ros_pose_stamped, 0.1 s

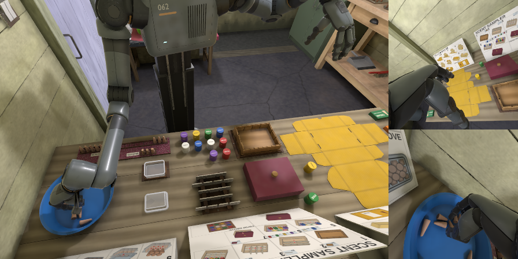R 462 -537 879, -1 1 -100, -24 -97 -1, 9, tips 17 28 123, 25 65 125, 6 44 75, -13 40 66. L 371 420 1226, 1 0 -100, -98 -17 -1, 96, tips 17 13 122, 29 -106 123, 6 -107 125, -18 -107 121. Base. Camera 796 -207 1551, -59 21 -78, 35 94 -1
right_pose: {position: {x: 0.4623, y: -0.5374, z: 0.8786}, orientation: {x: -0.993, y: 0.122, z: 0.006, w: 0.005}}
right_gripper: {position: 0.0093}
right_thumb: {thumb_x: 0.0166, thumb_y: 0.0283, thumb_z: 0.1234}
right_index: {index_x: 0.0251, index_y: 0.0646, index_z: 0.1254}
right_middle: {middle_x: 0.0056, middle_y: 0.0438, middle_z: 0.0747}
right_ring: {ring_x: -0.0131, ring_y: 0.0399, ring_z: 0.0663}
left_pose: {position: {x: 0.3713, y: 0.4199, z: 1.2261}, orientation: {x: -0.766, y: 0.643, z: -0.003, w: 0.004}}
left_gripper: {position: 0.0960}
left_thumb: {thumb_x: 0.0169, thumb_y: 0.0126, thumb_z: 0.1220}
left_index: {index_x: 0.0291, index_y: -0.1060, index_z: 0.1235}
left_middle: {middle_x: 0.0056, middle_y: -0.1069, middle_z: 0.1246}
left_ring: {ring_x: -0.0180, ring_y: -0.1070, ring_z: 0.1210}
base: {forward: 0.0000, left: 0.0000, turn_left: 0.000}

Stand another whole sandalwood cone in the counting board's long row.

right_pose: {position: {x: 0.4644, y: -0.5383, z: 0.8622}, orientation: {x: -0.992, y: 0.128, z: -0.004, w: 0.003}}
right_gripper: {position: 0.0089}
right_thumb: {thumb_x: 0.0161, thumb_y: 0.0284, thumb_z: 0.1234}
right_index: {index_x: 0.0246, index_y: 0.0637, index_z: 0.1254}
right_middle: {middle_x: 0.0056, middle_y: 0.0438, middle_z: 0.0748}
right_ring: {ring_x: -0.0131, ring_y: 0.0399, ring_z: 0.0664}
left_pose: {position: {x: 0.3711, y: 0.4203, z: 1.2260}, orientation: {x: -0.766, y: 0.643, z: -0.003, w: 0.004}}
